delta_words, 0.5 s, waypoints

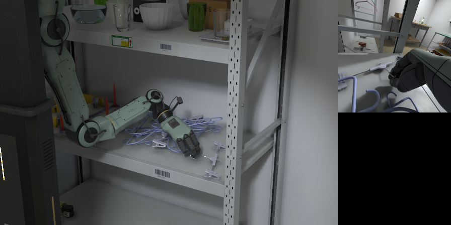R 92 869 1913, 42 91 2, 38 -16 -91, 0, tips 20 52 147, 30 63 149, 8 62 149, -14 49 74. Base. Camera 901, 0 35 94, 100 1 0

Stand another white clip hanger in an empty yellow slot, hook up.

R right 25 up 42 near 9 tipnear 12 ccw 1 tipright 2 open 1t500504500i500498500m500497500r500502495 B500500500
